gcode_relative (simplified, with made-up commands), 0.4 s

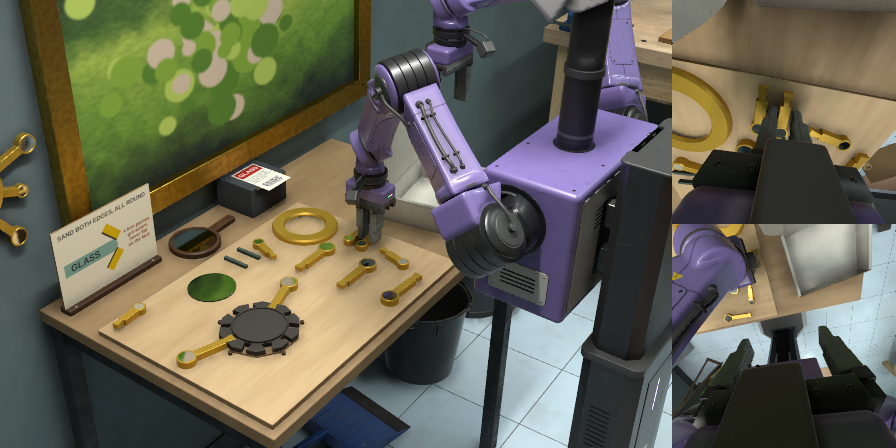R 350 -81 333, 0 0 -100, 0 -100 0, 94. L 465 9 35, 0 0 -100, -100 -3 0, 21. Base. Camera -486 1319 1035, 53 -67 -52, -78 -62 -1

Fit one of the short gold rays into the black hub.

T2 G91 G1 X0.4 Y-0.2 Z-2.2
